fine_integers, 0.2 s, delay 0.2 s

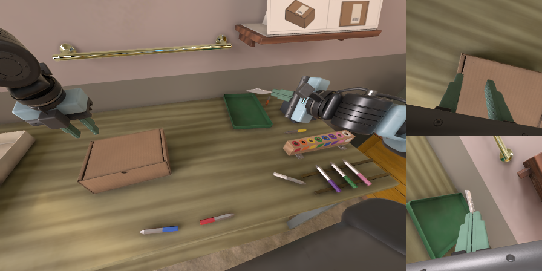R 562 -372 190, 95 13 -28, 30 -31 90, 0. L 592 198 155, 24 0 -97, 0 -100 0, 35. Base. Head -17 46. Camera 226 -24 431, 67 -20 -72, -29 -96 0
56211,-37219,18957,16513,13157,13662,0,59185,19835,15455,-31168,46,-3788,3472,0,0,0,-2977,8014

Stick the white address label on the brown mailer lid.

55607,-26222,18460,15878,14362,12534,0,59185,19841,15450,-31187,55,-3792,3472,3,5,2,-2978,8012
